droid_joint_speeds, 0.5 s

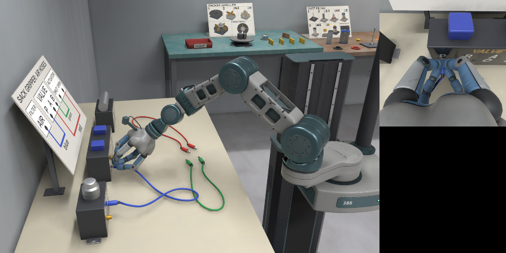R joints 69 63 48 87 -32 4 106, -144 -706 61, 1 -76 -64, -72 44 -54, 7, tips 0 -8 156, 9 0 157, 0 18 155, -18 0 156. Torso joints 590. Base. Camera 970 -612 747, -88 13 -45, 15 99 0

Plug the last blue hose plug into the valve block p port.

[0.03, -0.06, 0.03, -0.07, 0.02, 0.03, 0.04, 1.00, 0.000, -0.006, 0.003, 0.008, 0.000, 0.006, 0.000, 0.006, 0.006, -0.005, 0.000, 0.005, 0.000, 0.000, 0.000, 0.000]
